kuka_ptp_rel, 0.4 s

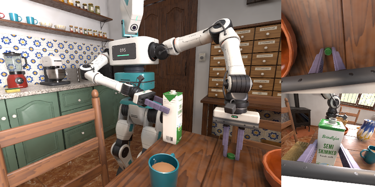R joints 68 -15 -110 81 -27 -12 -80, 278 387 151, 0 97 -26, 100 0 1, 67. L joints -18 104 -32 85 -65 43 -18, 282 630 14, 0 0 -100, 0 -100 0, 26. Torso joints 365. Camera 855 641 338, -80 -57 -19, -58 81 -2

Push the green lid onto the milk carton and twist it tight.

R: GRIP(58.8)
L: PTP_REL {A1 6.35, A2 7.53, A3 -6.72, A4 3.72, A5 7.51, A6 0.73, A7 0.19}
L: GRIP(21.3)
